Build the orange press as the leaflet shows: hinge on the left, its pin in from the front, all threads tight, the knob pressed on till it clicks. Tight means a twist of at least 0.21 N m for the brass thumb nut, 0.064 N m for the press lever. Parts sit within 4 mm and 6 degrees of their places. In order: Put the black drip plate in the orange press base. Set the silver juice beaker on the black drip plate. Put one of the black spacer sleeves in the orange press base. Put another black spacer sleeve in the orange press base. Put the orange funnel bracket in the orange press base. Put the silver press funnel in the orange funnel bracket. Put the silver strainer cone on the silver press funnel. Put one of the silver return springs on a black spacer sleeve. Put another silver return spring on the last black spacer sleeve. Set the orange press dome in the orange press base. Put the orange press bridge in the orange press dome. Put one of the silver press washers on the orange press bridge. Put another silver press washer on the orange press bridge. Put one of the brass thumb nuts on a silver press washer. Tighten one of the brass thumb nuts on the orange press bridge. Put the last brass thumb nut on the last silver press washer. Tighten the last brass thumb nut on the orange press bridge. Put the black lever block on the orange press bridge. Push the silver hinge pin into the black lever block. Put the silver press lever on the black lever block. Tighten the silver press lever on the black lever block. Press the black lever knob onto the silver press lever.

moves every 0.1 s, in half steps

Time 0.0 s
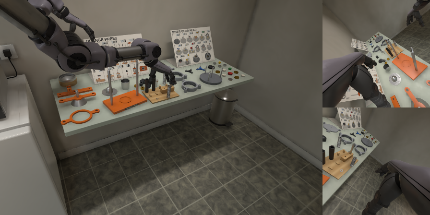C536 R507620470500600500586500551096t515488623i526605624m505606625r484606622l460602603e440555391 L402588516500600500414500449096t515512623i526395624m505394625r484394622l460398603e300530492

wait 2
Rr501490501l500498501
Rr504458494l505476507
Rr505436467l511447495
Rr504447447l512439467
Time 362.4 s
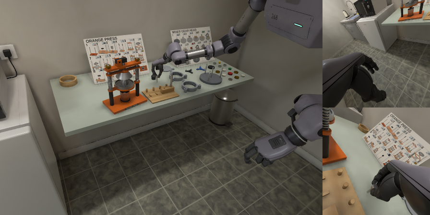C536 R504651556500600501413499549010t515534625i522559626m505559625r488541558l473538553e605586536 L596632369511598518599487508060t515491624i524416625m505416626r489460566l473463560e693573377

R494464475522490504500
R490466461530486507500r500501499l500501498
R487468445533484509500t502517494i499489496
R482466434537482511500t503519493i499488496m500492496r500502499
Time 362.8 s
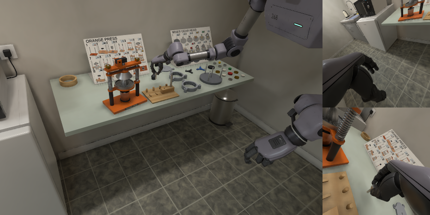C536 R501644549494598521409486539010t515534625i522559626m505559625r488542556l472539551e608590529 L596632369511598518599487508060t515491624i524416625m505416626r489460566l473463560e693573377

R481466424539482512500t503521492i499487495m500491496l500501500
R478464416541482510500t503522491l500501500
R478464410541482510500t503522492
R478464412539482508500
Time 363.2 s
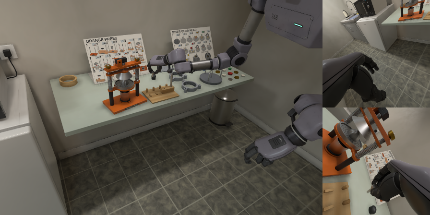C536 R497635533482586548407470520009t514535624i521559626m505559625r488543555l472540551e609596511 L596632369511598518599487508060t515491624i524416625m505416626r489460566l473463560e693573378

R478464414539482508500
R476462413539482508500
R476464413539480508500
R474466415537480507500
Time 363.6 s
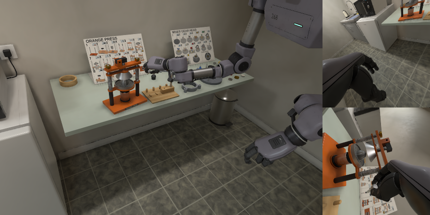C536 R491626515470567568407462497009t514535624i521559626m505559625r488543555l472540551e608597495 L596632369511598518599487508060t515491624i524416625m505416626r489460566l473463560e693573378

R469466417537480509500
R465466419539480510500
R461466424541478508500
R456468432539478508500
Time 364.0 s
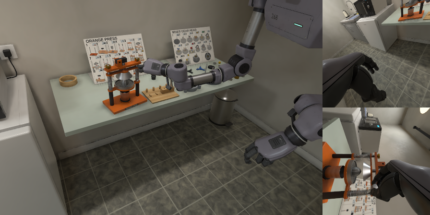C536 R484618498456543579412461472009t514535624i521559626m505559625r488543555l472540551e604597486 L596632369511598518599487508060t515491624i524416625m505416626r489460566l473463560e693573378

R451468439539478510500
R448470451539480510500
R445474463539482508500
R444476475535482507500
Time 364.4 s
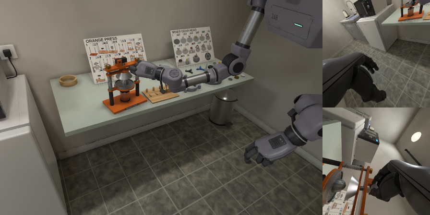C536 R473610486443516581420468450009t514535624i521559626m505559625r488543555l472540551e595595485 L596632369511598518599487508060t515491624i524416625m505416626r489460566l473463560e693573377

R449480485528484507500
R458484494524488504500
R476492500514492503500
R492498501
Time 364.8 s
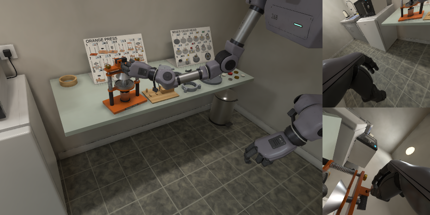C536 R464606484436500577426474438009t514535624i521559626m505559625r488543555l472540551e588593488 L596632369511598518599488508060t515491624i524416625m505416626r489460566l473463560e693573377

hold
hold
R500502504500496500500
R497504508502492500500
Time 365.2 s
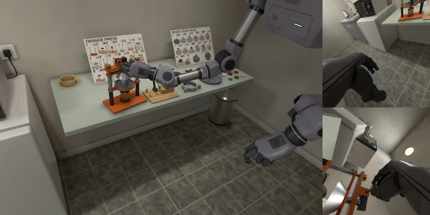C536 R464606484435500576426474437009t514535624i521559626m505559625r488543555l472540551e588594489 L596632369511598518599488508060t515491624i524416625m505416626r489460566l473463560e693573377

R497502510t504522492i499487495m500490495
R495500508
R493500505
R493500507
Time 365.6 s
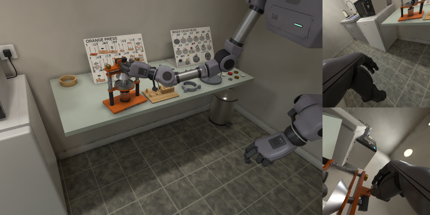C536 R463607485433499574428475435009t515535624i521559626m505558625r488543555l472540551e587594491 L596632369511598518599488508060t515491624i524416625m505416626r489460566l473463560e693573377

R493498507
R495500508
hold
hold
